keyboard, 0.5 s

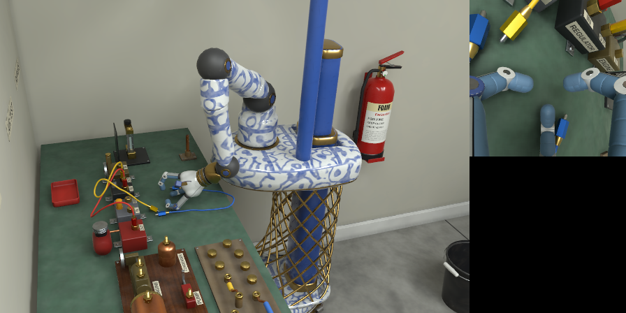R -206 910 1373, -81 56 18, -9 -42 90, 38, tips 0 -26 132, 23 14 133, -23 13 132. Base. Camera 1750, 1 48 88, 100 -2 0

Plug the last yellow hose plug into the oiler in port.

> r3 thumb 0 2 -1
